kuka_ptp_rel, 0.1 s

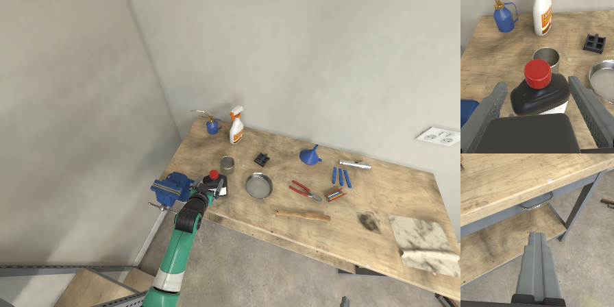R joints 53 -26 89 5 -13 -5, 173 -418 299, 48 -60 -64, -78 -63 0, 0. L joints -11 23 69 0 -37 0, 573 89 446, 80 -15 -58, -19 -98 0, 80. Torso joints 547. Base. Camera 271 2 1106, 55 1 -83, 2 -100 0

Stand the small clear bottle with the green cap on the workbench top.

R: PTP_REL {A1 -0.06, A2 0.03, A3 0.00, A4 -0.19, A5 -0.01, A6 0.23}
L: PTP_REL {A1 -1.27, A2 -4.47, A3 6.13, A4 -3.03, A5 -1.75, A6 3.19}
